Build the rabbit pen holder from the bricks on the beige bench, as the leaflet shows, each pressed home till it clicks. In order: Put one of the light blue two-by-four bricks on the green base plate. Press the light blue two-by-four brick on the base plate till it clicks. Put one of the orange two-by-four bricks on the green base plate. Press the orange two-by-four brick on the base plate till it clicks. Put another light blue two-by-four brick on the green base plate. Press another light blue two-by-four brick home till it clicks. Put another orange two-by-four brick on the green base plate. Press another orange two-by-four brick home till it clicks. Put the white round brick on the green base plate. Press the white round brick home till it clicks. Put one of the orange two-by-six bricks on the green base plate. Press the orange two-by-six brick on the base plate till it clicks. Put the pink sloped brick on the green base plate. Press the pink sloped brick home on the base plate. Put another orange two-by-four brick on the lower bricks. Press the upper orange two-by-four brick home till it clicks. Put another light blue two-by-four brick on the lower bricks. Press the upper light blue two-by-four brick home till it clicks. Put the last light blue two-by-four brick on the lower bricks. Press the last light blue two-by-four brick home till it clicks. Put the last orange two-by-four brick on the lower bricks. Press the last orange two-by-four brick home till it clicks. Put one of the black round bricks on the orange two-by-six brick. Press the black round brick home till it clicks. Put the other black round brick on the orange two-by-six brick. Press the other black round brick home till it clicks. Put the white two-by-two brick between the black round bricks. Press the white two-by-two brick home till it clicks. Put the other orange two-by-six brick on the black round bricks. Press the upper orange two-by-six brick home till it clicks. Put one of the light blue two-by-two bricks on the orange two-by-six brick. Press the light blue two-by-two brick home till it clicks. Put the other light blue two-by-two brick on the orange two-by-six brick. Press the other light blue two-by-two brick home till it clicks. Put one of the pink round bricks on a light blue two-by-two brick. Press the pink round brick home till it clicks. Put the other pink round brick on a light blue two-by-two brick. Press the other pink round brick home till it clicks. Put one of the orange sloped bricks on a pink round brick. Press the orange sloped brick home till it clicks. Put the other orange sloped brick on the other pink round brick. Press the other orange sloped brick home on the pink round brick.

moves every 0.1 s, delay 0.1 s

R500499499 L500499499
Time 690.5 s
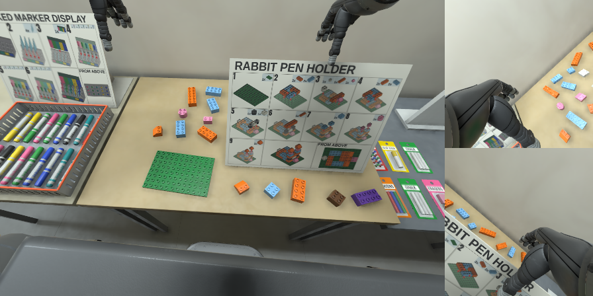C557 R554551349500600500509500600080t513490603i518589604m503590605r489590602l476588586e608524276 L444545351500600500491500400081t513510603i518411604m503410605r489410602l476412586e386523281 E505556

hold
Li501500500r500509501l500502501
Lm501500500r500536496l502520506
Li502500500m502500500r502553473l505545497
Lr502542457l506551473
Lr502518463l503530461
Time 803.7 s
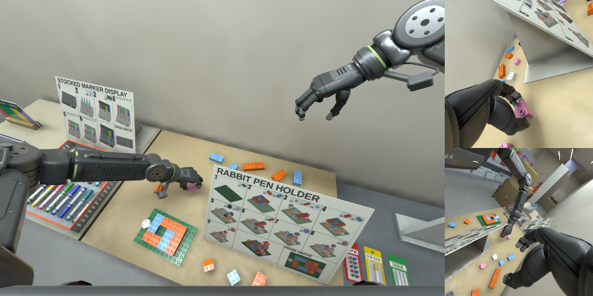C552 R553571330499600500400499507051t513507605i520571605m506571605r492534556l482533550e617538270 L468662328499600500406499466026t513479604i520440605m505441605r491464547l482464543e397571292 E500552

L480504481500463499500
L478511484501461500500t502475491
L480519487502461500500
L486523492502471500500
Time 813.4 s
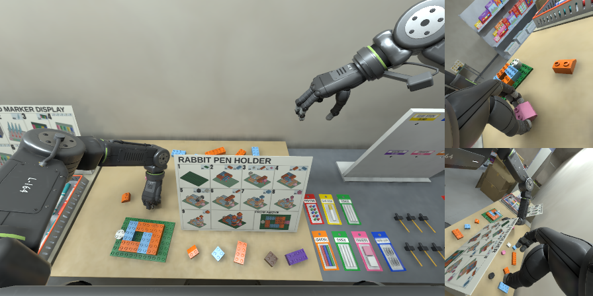C552 R553571330499600500400499507051t513507605i520571605m506571605r492534556l482533550e617538271 L430672320500600500528500596028t513482604i520442605m505442605r491466555l482467550e412573301 E500552

L499500499r500500498l501500498
Li497522492m499522490r500500498l501499498
Lt505461481i496521493m499521491r500500498
Lt504466486i497518495m499518493r500500498l500500498
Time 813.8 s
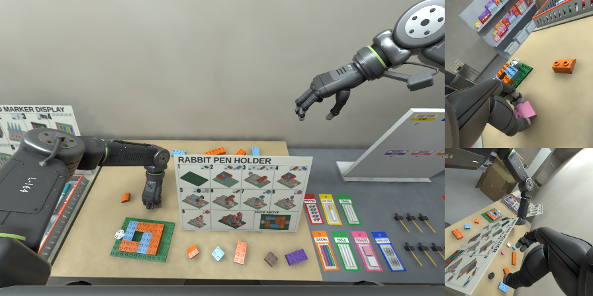C552 R553571330499600500400499507051t513507605i520571605m506571605r492534556l482533550e617538270 L430672320500600500528500596025t513480604i521442605m505443605r491466552l483467547e412573301 E500552

L500494499500497500500t503474491i499513496m499514495r500500498l500500498
L500484498500491500500t502479494i500510497m499511496r500500498
L500475497500482500500t501484496i500508498m501509497r500499498l500500498
L501472495500472500500t500487497i500507499m500507498r500499498
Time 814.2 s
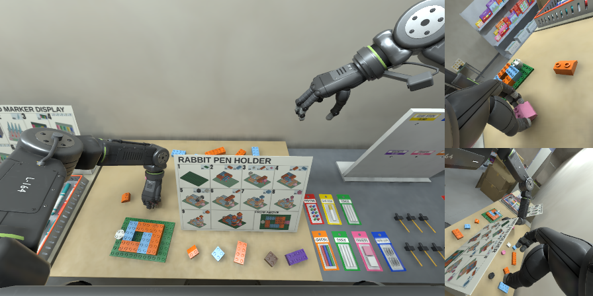C552 R553571330499600500400499507051t513507605i520571605m506571605r492534556l482533550e617538270 L430670320500600500525500597026t513481604i520442605m505443605r492466550l482467545e410572301 E500552

L502474493500464500500t500488498i499505499m499506498l500499499e475486489
L503478490500460499500t500486497i499506499m499507498r500499499l500499499e473487486
L505482488500458499500t502479494i499509497m500510496
L506485485499457499500t502474492i499512497m500512495l500499499
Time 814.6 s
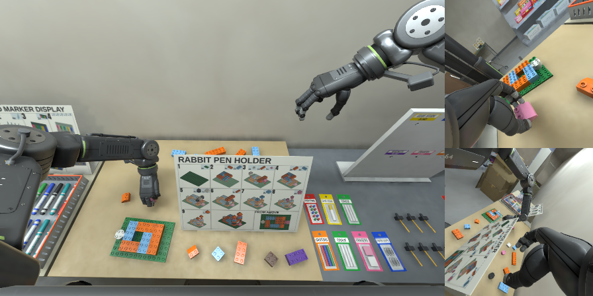C552 R553570330499600500400499507051t513507605i520571605m506571605r492534556l482533550e617538270 L431661318499600501489499599027t513482605i520442605m505443606r492465548l482466543e402567297 E500552

L507487483499457499500t503473491m500513495r500499499
L507489482499457499500t503470489i498514496m499514494
L507491482500458499500t503471490
L507494481500458499500t503473491i498513496
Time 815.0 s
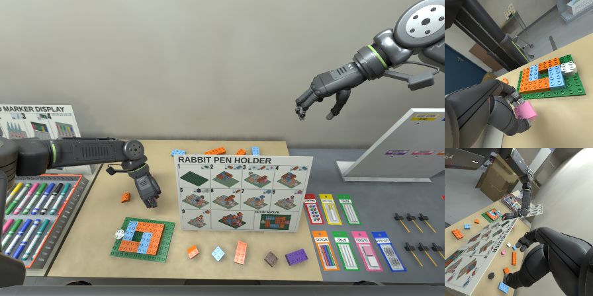C552 R553570330499600500400499507051t513507605i520571605m506571605r492534556l482533550e617538270 L433657313499600500444499583026t513481604i520442605m506443605r492464547l482465543e391564289 E500552

L507495481500458499500t502475492i498512496m499513495
L508496482500457499500t502479494i499510497m500511496
L508497482500457499500t502481495i499508498m500509497
L508498481500457499500t501483495
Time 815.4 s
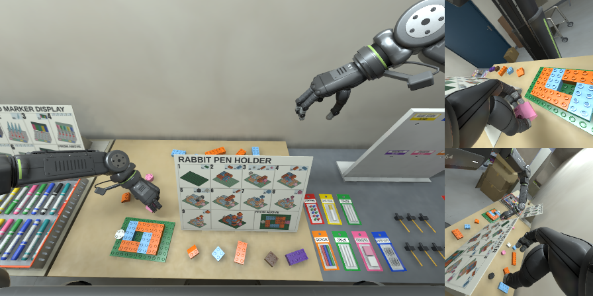C552 R553570330499600500400499507051t513507605i520571605m506571605r492534556l482533550e617538271 L436655308499600500412499548026t513481604i520442605m505443605r492464547l482465542e382563278 E500552

L508498481500458499500t501483496i499508498m500508497e481499464
L507499481500458500500t501484496e483501464
L508499481500459500500t502477493i499511497m499512496e486504465
L508498482500460499500t502474491i499512496m499512495e488504467
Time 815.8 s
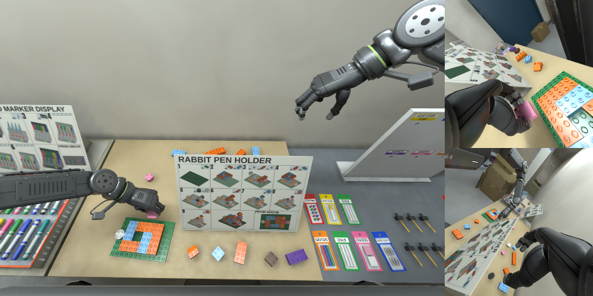C552 R553570330499600500400499507051t513507605i520571605m506571605r492534556l482533550e617538271 L438655302499600500400499501027t513482604i520442605m506443605r492464547l482465542e375562267 E500552

L509498482500462498500t503472490i498513496m499514494e491508468
L509498482500463498500t503471489i498514496e492512466
L509498482501463499500t503471489e495515468
L508499482501461500500t502472490
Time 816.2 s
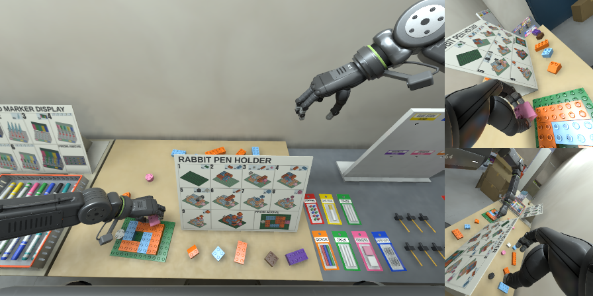C552 R553570330499600500400499507051t513507605i520571605m506571605r492534556l482533550e617538271 L441655296499600499409498459026t513481604i520442605m505443605r492464547l482465542e372564256 E500552

L508500483502459500500t502474491i499513496m500513495
L508501483502458500500t501478493i499511497m500511496
L509501482503457499500t501481495i499510498m500510497
L510504482503457499500t500483496i499508498m500509497
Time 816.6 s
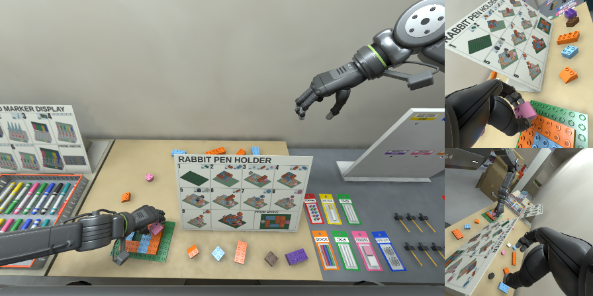C552 R553570330499600500400499507051t513507605i520571605m506571605r492534556l482533550e617538271 L443655290499600498435497424026t513481604i520442605m505443605r492464547l482465542e371569248 E500552

L509508482502458499500t500485496m500508497
L507513486501465500500t500486497i499506499m500507498
L504516491501475500500t501484496i499507498m499508497
L502515495500486501500t502477493i499510497m499511495
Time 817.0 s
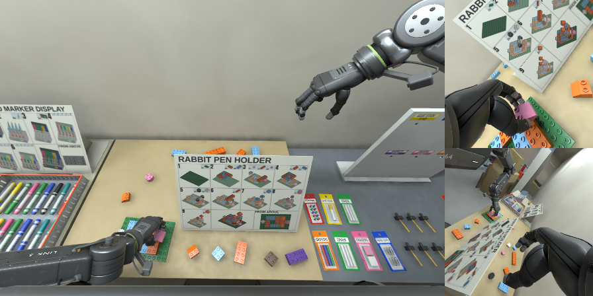C552 R553570331499600500400499507051t513507605i520571605m506571605r492534556l482533550e617538271 L446657285501600500476500403027t513482604i520442605m506443606r492464547l482465542e374579247 E500552

L501511497t503474491i498512496m499513494
L500506498t503470489i498514496m500514494
Lt504468488i498515496m500515494
Lt503468487i499515495m499516493
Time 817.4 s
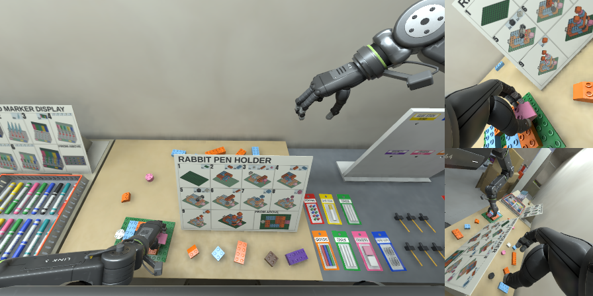C552 R553570331499600500400499507051t513507605i520571605m506571605r492534556l482533550e617538271 L447661284500600500488500401026t513481604i519443605m505443605r492464547l482465542e376585247 E500552

Lt503470489m499515494
Lt502475491i499512496m499513495
Lt502479493i498510497m499511496
Lt501482495i499508498m499509497
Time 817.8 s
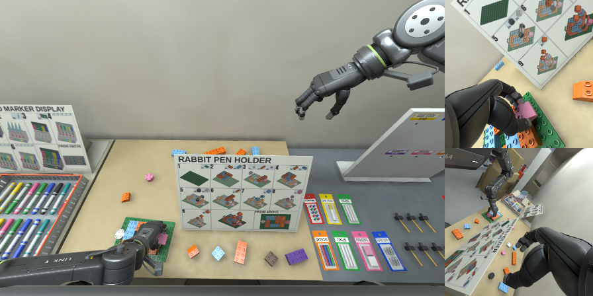C552 R553570331499600500400499507051t513507605i520571605m506571605r492534556l482533550e617538271 L446662284500600500488500401026t513481604i520443605m506443605r492464547l482465542e376585247 E500552

Lt501484496i499507498m500508497
L500500500
Lt502482495
Lt502476493i499511498m499512496
